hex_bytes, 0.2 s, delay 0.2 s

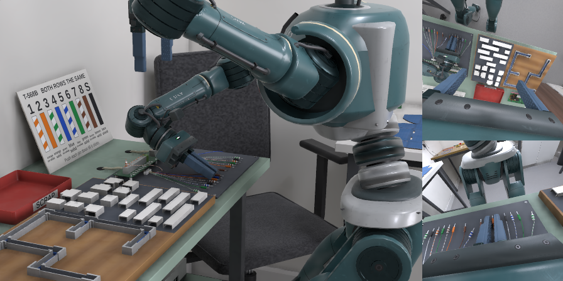R 0 551 1541, 81 49 -32, -37 0 -93, 8. L -108 250 1339, 0 100 0, -35 0 -94, 110. Base. Camera 1376, 0 29 96, 100 -1 0

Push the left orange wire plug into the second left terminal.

7F58138007EA80B7DBEAD800800800800800800000800800800
